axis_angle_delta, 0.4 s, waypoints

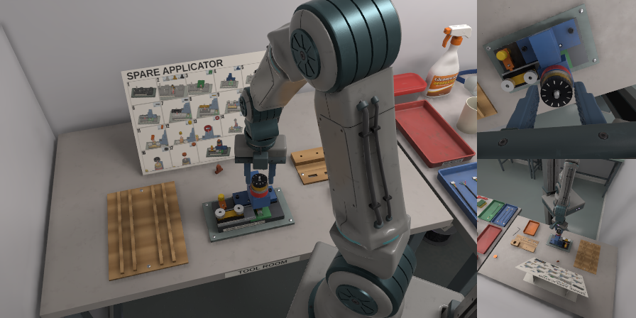R 341 -207 966, 0 0 -100, -91 -40 0, 42. Base. Camera 102 371 1677, 31 -62 -72, -90 -43 -2

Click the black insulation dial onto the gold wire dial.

position: 0.0 0.0 0.8; rotation: -0.01 -0.02 1.00 0.4; gripper: 5.2
base: 0.0 0.0 0.0
